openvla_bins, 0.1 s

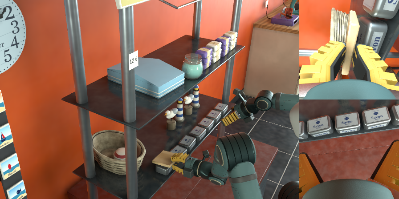R 354 80 1463, -61 39 69, 56 -39 73, 87. L 106 258 1341, -81 -13 57, 13 91 40, 9. Camera 928, 0 -88 -48

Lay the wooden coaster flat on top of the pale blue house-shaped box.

128 128 128 128 128 128 255 136 115 117 130 127 132 8
